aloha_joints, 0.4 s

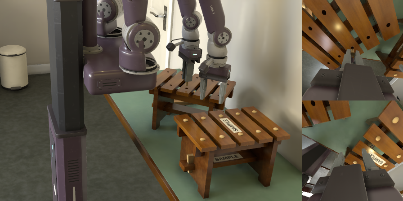R joints 7 -8 59 106 1 22 -54, 320 -220 253, 0 1 -100, 72 -70 0, 56. L joints -38 19 30 109 2 21 35, 318 -16 248, -1 -2 -100, 0 -100 2, 14. Torso joints 839. Base. Camera -352 -1385 842, 33 85 -42, 94 -34 5
[-0.659, 0.334, 0.523, 1.906, 0.043, 0.372, 0.616, 0.15, 0.122, -0.137, 1.025, 1.857, 0.018, 0.392, -0.936, 0.60, 0.839, 0.000, 0.000, 0.000]

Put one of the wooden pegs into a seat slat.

[-0.661, 0.357, 0.537, 1.897, 0.030, 0.339, 0.630, 0.00, 0.122, -0.137, 1.025, 1.857, 0.018, 0.392, -0.936, 0.60, 0.839, 0.000, 0.000, 0.000]
